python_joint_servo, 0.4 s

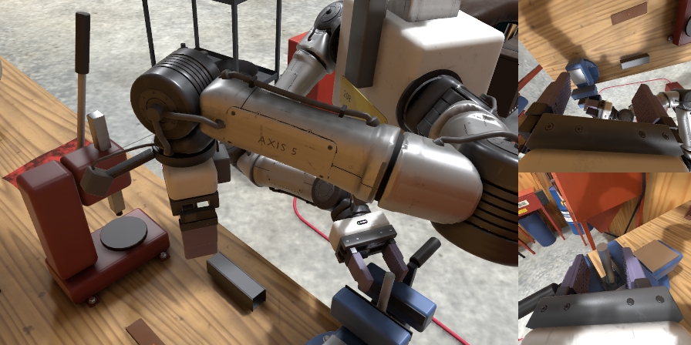R joints 52 -15 -88 103 -160 36 34, 222 365 190, -2 98 -20, 100 2 -1, 51. L joints 126 55 -109 96 111 -98 39, 508 344 374, 0 0 -100, 0 -100 0, 94. Torso joints 399. Base. Camera 554 777 775, -23 -76 -61, -96 29 0
right.servo_j([0.903, -0.263, -1.538, 1.796, -2.788, 0.629, 0.594])
right.gripper.move(0.051)
left.servo_j([2.191, 0.955, -1.907, 1.672, 1.935, -1.716, 0.684])
left.gripper.move(0.094)
torso.move(0.399)
base.move(0.000, 0.000, 0.000)

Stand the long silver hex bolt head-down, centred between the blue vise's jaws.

right.servo_j([0.947, -0.111, -1.482, 2.056, -2.743, 0.743, 0.623])
right.gripper.move(0.094)
left.servo_j([2.190, 0.956, -1.907, 1.673, 1.934, -1.715, 0.684])
